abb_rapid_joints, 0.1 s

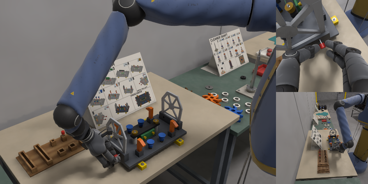R joints 91 -5 -135 77 -78 26 47, 663 -32 66, -34 -45 -82, -53 82 -23, 15, tips 0 -18 176, 15 17 178, -15 23 179. Torso joints 911. Base. Camera 273 826 919, 27 -82 -50, -95 -32 1
MoveAbsJ [91.1,-5.0,-134.9,77.4,-78.0,26.3,46.9], vmax, fine, tool0;
g_MoveTo 15.4;
Set_thumb [0.0,-17.6,176.1];
Set_index [15.2,17.1,177.9];
Set_middle [-15.2,23.4,178.6];
Set_torso [910.7];
Set_base [0.0,0.0,0.0];

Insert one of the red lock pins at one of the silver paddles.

g_MoveTo 20.3;
Set_thumb [0.0,-21.2,176.1];
Set_index [15.2,20.7,178.0];
Set_middle [-15.2,22.9,178.6];
